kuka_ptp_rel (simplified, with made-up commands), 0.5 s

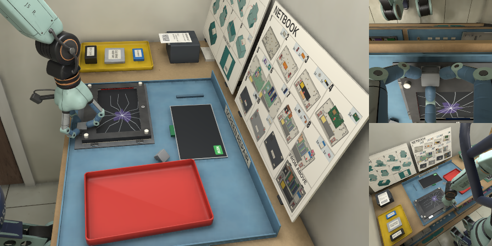R joints -25 0 141 -17 26 -13, 263 121 23, 9 -1 -100, 59 80 5, 30, tips 0 -25 132, 21 13 133, -17 10 131. Torso joints 149. Base. Camera 297 -645 662, 25 73 -64, 96 -28 6

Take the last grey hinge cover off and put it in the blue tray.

PTP_REL {A1 -0.18, A2 -0.82, A3 -0.39, A4 0.60, A5 1.17, A6 -0.52}
GRIP(15.0)
